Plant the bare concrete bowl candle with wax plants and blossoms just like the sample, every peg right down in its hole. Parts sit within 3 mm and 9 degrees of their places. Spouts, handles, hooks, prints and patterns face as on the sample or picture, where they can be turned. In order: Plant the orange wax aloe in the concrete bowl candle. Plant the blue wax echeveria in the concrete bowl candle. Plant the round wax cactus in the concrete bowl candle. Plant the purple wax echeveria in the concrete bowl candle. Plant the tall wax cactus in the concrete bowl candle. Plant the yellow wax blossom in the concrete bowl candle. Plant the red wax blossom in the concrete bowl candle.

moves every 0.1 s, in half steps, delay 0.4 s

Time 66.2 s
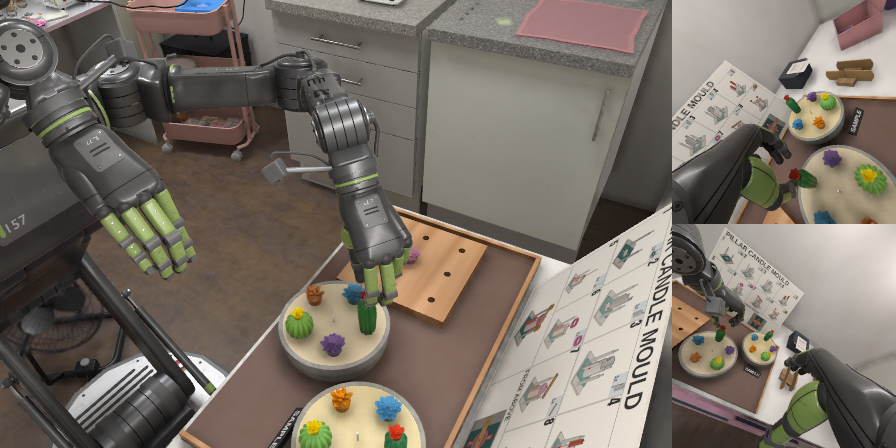C541 R440606370500600500579500439096t515488623i521606624m504606625r487607622l472604602e368574331 L503646383500600500460500592030t515476624i524431625m506431625r490460564l478460556e478617478

L506500477
L504502482l501501501
L502504490
L499506498
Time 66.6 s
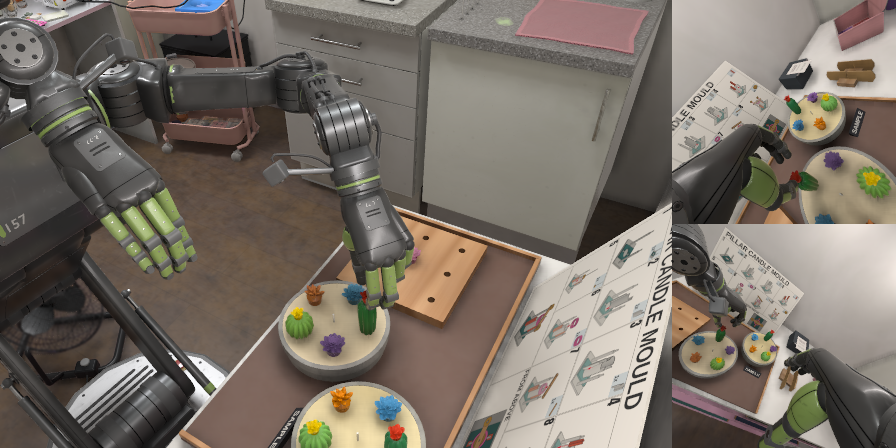C541 R440606370500600499579500439096t515488623i521606624m504606625r487607622l472604602e368574331 L504646381500600500461500592031t515476624i524431625m507430625r490460566l478460559e478617475

L496508502
L496510502
L497512499t500501501
L497512499
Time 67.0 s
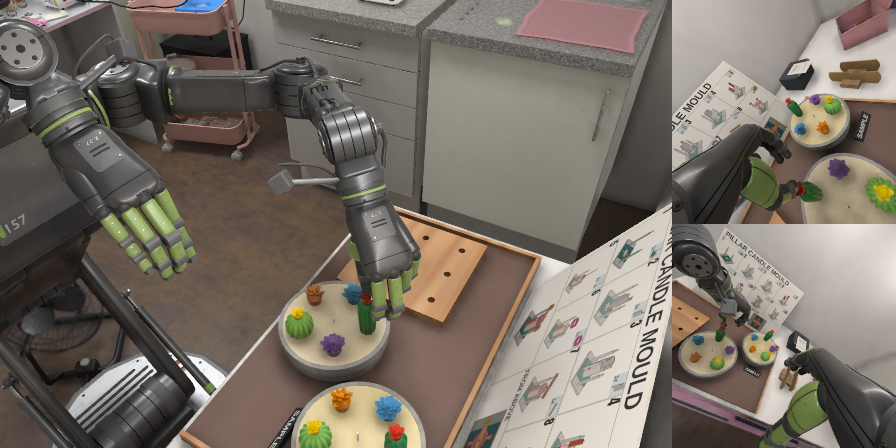C541 R440606370500600500579500439096t515488623i521606624m504606625r487607622l472604602e368574331 L505648378500600500460500592030t515476624i524431625m507430625r490460566l479461560e478617472

hold
hold
hold
L498490501t501502500
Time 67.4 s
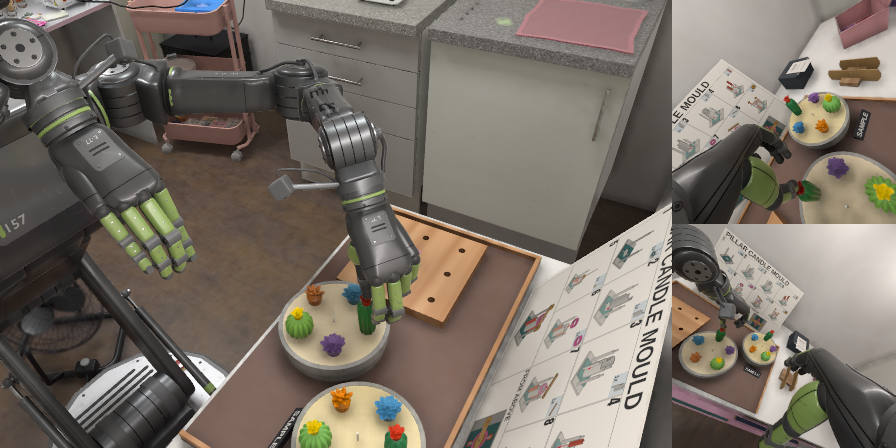C541 R440606370500600500579500439096t515488623i521606624m504606625r487607622l472604602e368574331 L505649378500600499460501592030t515476624i524431625m507430625r490460566l479461560e478618473

L498474501
L497472499
hold
Lt500499500
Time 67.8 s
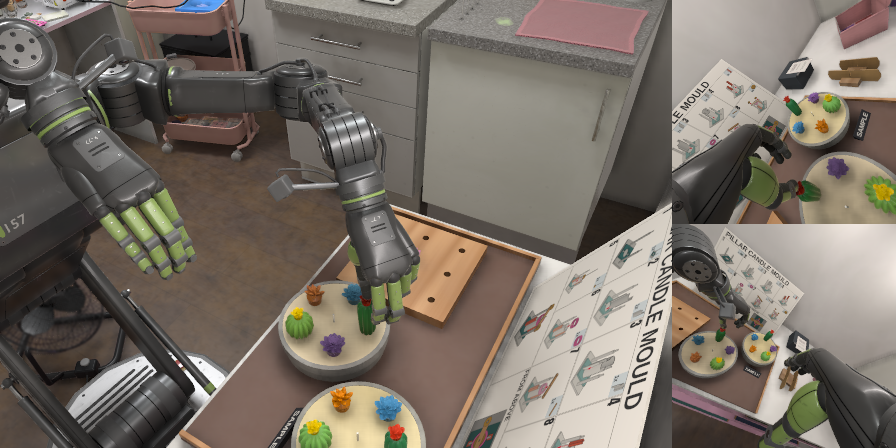C541 R440606370500600500579500439096t515488623i521606624m504606625r487607622l472604602e368574331 L505649378500600500460500592031t515476625i524431625m507430625r490460566l479461560e478618472

hold
L497496499t500506500i500493500m500494500
L497488499t500514500i500485500m500486500
L494474501
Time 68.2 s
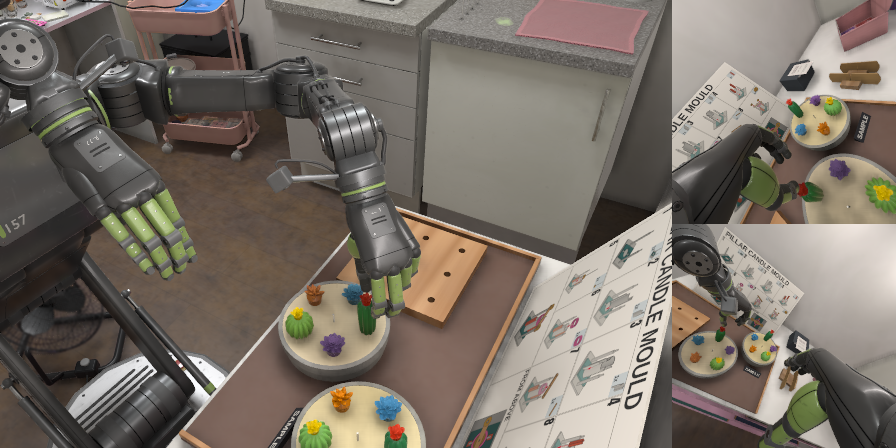C541 R440606370500600500579500439096t515488623i521606624m504606625r487607622l472604602e368574331 L505646378500600500460500592032t515477624i524431625m507430625r490460566l479461560e478617472

L482458509i500492500
L469448518
L457448526
L452454529
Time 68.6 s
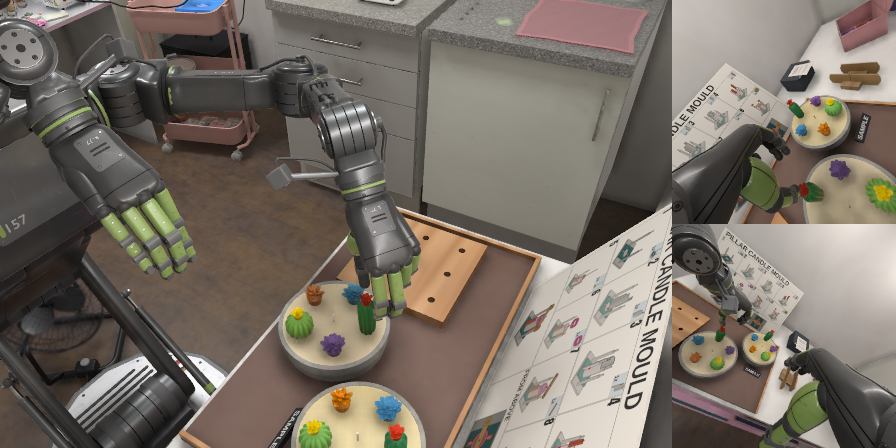C541 R440606370500600500579500439096t515488623i521606624m504606625r487607622l472604602e368574331 L504642379500600500460500592057t515489624i524417625m507417626r490460566l479461560e478616472

L461470524e498482523
L474486515
hold
L494498501
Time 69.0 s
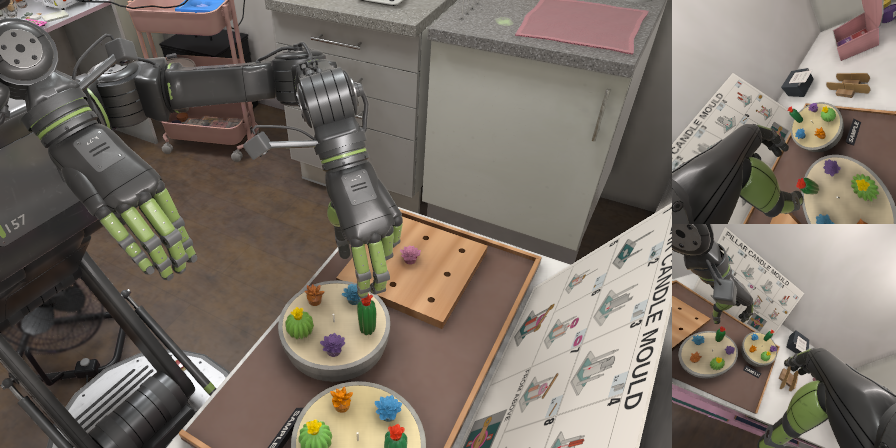C541 R440606370500600500579500439096t515488623i521606624m504606625r487607622l472604602e368574331 L497633383500600499460501592059t515490624i524416625m507416625r490460566l479461560e478612476

hold
hold
hold
hold
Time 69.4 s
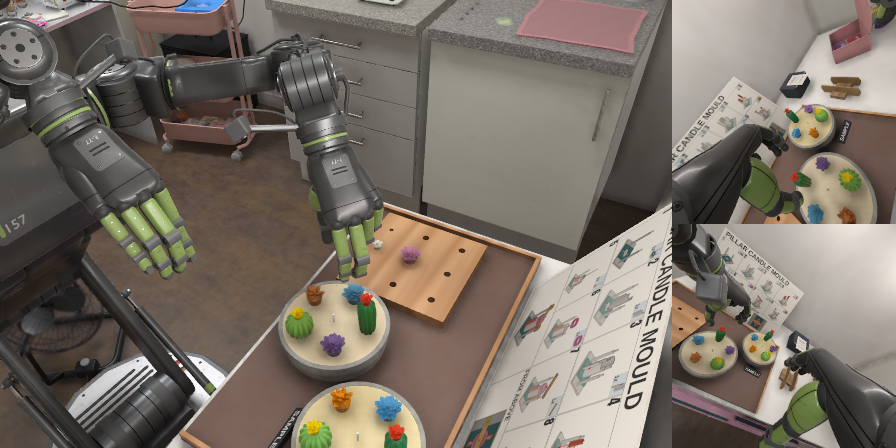C541 R440606370500600500579500439096t515488623i521606624m504606625r487607622l472604602e368574331 L494632385500600500460500592060t515490624i524416625m507416625r490460566l479461560e477610479

hold
hold
hold
hold
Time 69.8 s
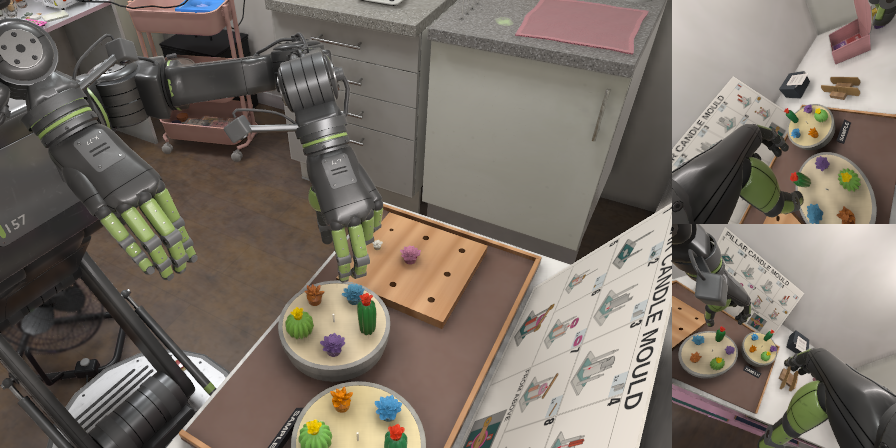C541 R440606370500600500579500439096t515488623i521606624m504606625r487607622l472604602e368574331 L493632385500600500460500592060t515490624i524416625m507416625r490460566l479461560e477610479

hold
hold
hold
hold
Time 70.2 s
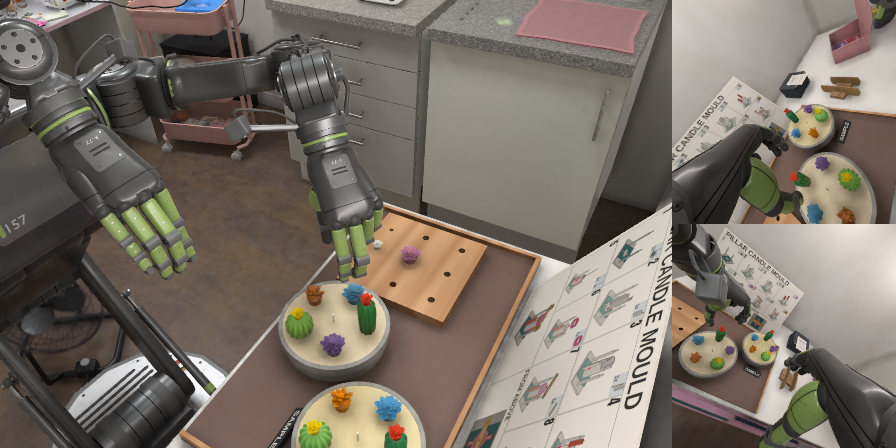C541 R440606370500600500579500439096t515488623i521606624m504606625r487607622l472604602e368574331 L493632385500600500460500592060t515490624i524416625m507416625r490460566l479461560e477610479

done
